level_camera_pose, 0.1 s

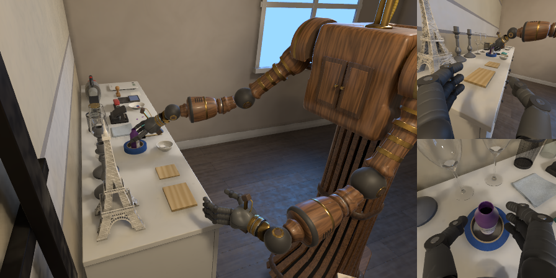R -336 633 1198, -80 59 8, 8 -3 100, 72, tips 0 -45 145, 23 43 147, 0 44 147, -23 42 147. L 52 606 713, -70 0 71, 71 0 70, 84, tips 0 52 145, 23 -50 147, 0 -50 147, -23 -50 147. Camera 707, 2 47 88, 100 -3 0
R416658549420559508508497600072t500500500i500500500m500500500r500500500 L513651428430500571571500570084t500500500i500500500m500500500r500500500

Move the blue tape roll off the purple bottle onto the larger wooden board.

R416658549420559508508497600120t500470499i500529500m500526500r500531499
